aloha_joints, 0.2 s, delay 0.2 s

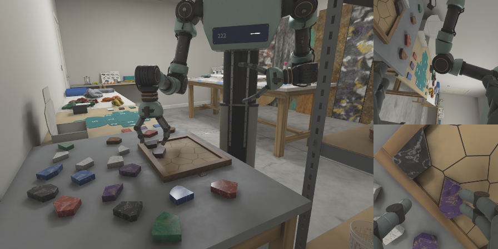R joints 4 10 101 10 -105 -93, 436 -284 64, 0 0 -100, -9 100 0, 67, tips 0 -43 146, 12 41 147, -12 42 147. L joints -41 11 134 89 -83 92, 203 30 252, 0 -99 -15, -4 -15 99, 126, tips 0 75 145, 12 -74 147, -12 -74 147. Torso joints 859. Base. Camera 1116 51 328, -92 -27 -27, -28 96 -3
[-0.716, 0.191, 2.346, 1.559, -1.442, 1.601, 1.00, 0.000, 0.075, 0.145, 0.012, -0.074, 0.147, -0.012, -0.074, 0.147, 0.072, 0.167, 1.766, 0.176, -1.834, -1.631, 0.53, 0.000, -0.043, 0.146, 0.012, 0.041, 0.147, -0.012, 0.042, 0.147, 0.859, 0.000, 0.000, 0.000]

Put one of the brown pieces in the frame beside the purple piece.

[-0.716, 0.193, 2.345, 1.560, -1.441, 1.601, 1.00, 0.000, 0.075, 0.145, 0.012, -0.074, 0.147, -0.012, -0.074, 0.147, -0.067, 0.558, 1.803, 0.565, -1.701, -1.706, 0.58, 0.000, -0.046, 0.146, 0.012, 0.044, 0.146, -0.012, 0.045, 0.147, 0.859, 0.000, 0.000, 0.000]
